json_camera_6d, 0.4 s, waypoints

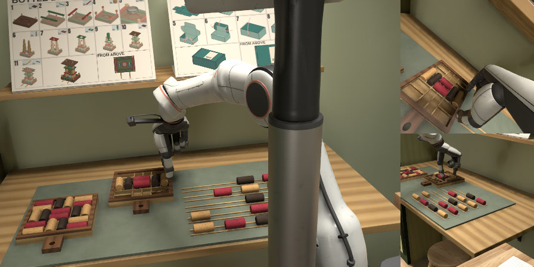R -102 102 1260, 7 93 37, -22 -35 91, 40, tips 21 24 177, 21 109 178, 9 62 103, -14 57 91, -31 55 82. Base. Camera 629, -6 -93 -36
{"arm": {"position": [-0.102, 0.102, 1.260], "rotation": [-0.973, 0.142, -0.181, -0.220, -0.347, 0.912], "gripper": 0.040, "thumb": [0.021, 0.024, 0.177], "index": [0.021, 0.109, 0.178], "middle": [0.009, 0.062, 0.103], "ring": [-0.014, 0.057, 0.091], "little": [-0.031, 0.055, 0.082]}, "base": [0.000, 0.000, 0.000]}

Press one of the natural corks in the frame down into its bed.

{"arm": {"position": [-0.067, 0.103, 1.246], "rotation": [-0.856, 0.264, -0.445, -0.512, -0.305, 0.803], "gripper": 0.041, "thumb": [0.022, 0.024, 0.177], "index": [0.021, 0.108, 0.178], "middle": [0.009, 0.062, 0.106], "ring": [-0.014, 0.057, 0.093], "little": [-0.030, 0.056, 0.084]}, "base": [0.000, 0.000, 0.000]}
